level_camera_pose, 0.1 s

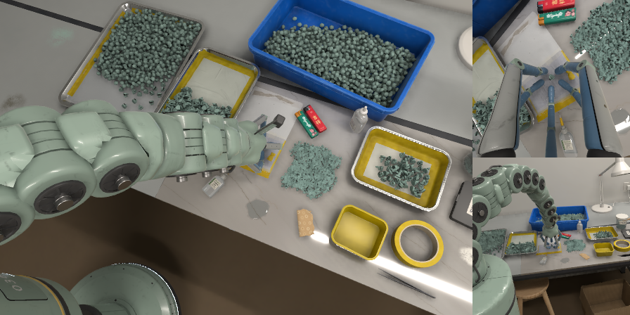R -7 785 354, 22 89 39, -43 45 -79, 32, tips 0 -22 191, 21 -7 191, 13 18 191, -13 18 191, -21 -7 191. Camera 808, -8 92 38, 100 8 0
R498696339522589539457545421032t500500500i500500500m500500500r500500500l500500500

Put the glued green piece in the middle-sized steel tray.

R499697339522589539457545422032
